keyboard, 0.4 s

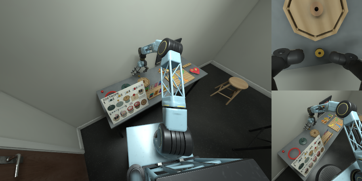R 77 807 884, 0 99 -11, -95 -4 -32, 44, tips 0 -34 158, 30 124 158, 0 32 160, -30 124 158. Camera 917, 0 81 59, 100 0 0

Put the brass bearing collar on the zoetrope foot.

> a34 f37 w29 i5 q9 j2
